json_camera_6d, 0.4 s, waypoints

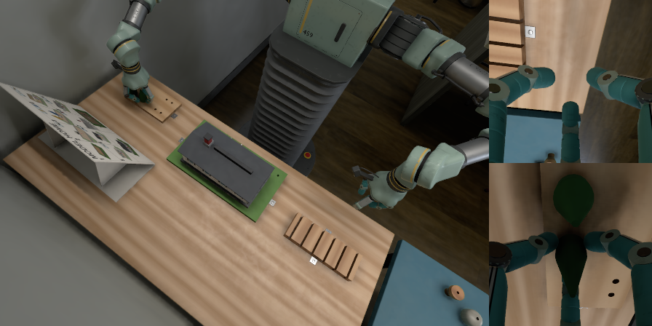R -401 -259 992, -11 43 90, 87 -39 30, 28, tips 0 -22 147, 20 12 146, -19 11 147. L 360 111 753, -12 43 89, -6 -90 43, 35, tips 0 26 146, 22 -13 146, -22 -13 146. Base. Camera 859, 11 -44 -89
{"right": {"position": [-0.401, -0.259, 0.992], "rotation": [-0.480, -0.812, 0.332, 0.870, -0.392, 0.297], "gripper": 0.028, "thumb": [0.000, -0.022, 0.147], "index": [0.020, 0.012, 0.146], "middle": [-0.019, 0.011, 0.147]}, "left": {"position": [0.360, 0.111, 0.753], "rotation": [-0.992, 0.000, -0.129, -0.055, -0.902, 0.428], "gripper": 0.035, "thumb": [0.000, 0.026, 0.146], "index": [0.022, -0.013, 0.146], "middle": [-0.022, -0.013, 0.146]}, "base": [0.000, 0.000, 0.000]}

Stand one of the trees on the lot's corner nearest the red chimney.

{"right": {"position": [-0.402, -0.258, 0.992], "rotation": [-0.469, -0.815, 0.340, 0.876, -0.379, 0.299], "gripper": 0.009, "thumb": [0.000, -0.003, 0.137], "index": [-0.003, -0.002, 0.132], "middle": [0.005, -0.002, 0.132]}, "left": {"position": [0.360, 0.112, 0.753], "rotation": [-0.992, -0.006, -0.123, -0.048, -0.900, 0.432], "gripper": 0.036, "thumb": [0.000, 0.026, 0.146], "index": [0.022, -0.013, 0.146], "middle": [-0.022, -0.013, 0.146]}, "base": [0.000, 0.000, 0.000]}
